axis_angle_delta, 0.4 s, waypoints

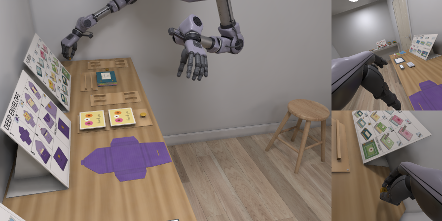R 378 -584 75, 15 -16 -98, 95 30 9, 12, tips 16 29 125, 21 58 125, 5 55 126, -12 41 57, -27 38 53. L 329 401 300, 45 18 -87, -30 -89 -34, 96, tips 15 12 123, 26 -105 124, 5 -106 125, -16 -106 122, -40 -102 103. Base. Camera 1040 1160 752, -55 -67 -50, -78 62 3

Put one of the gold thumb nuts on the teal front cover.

right position: 0.0 0.8 0.5; rotation: -0.53 -0.39 0.75 3.7; gripper: 0.0; thumb: 0.0 1.3 -0.3; index: -0.1 -0.6 -0.2; middle: 0.0 -0.7 -0.3; ring: 0.0 0.2 -0.2; little: 0.0 0.2 -0.2
left position: 0.0 0.0 0.0; rotation: 0.81 -0.05 0.59 0.1
base: 0.0 0.0 0.0
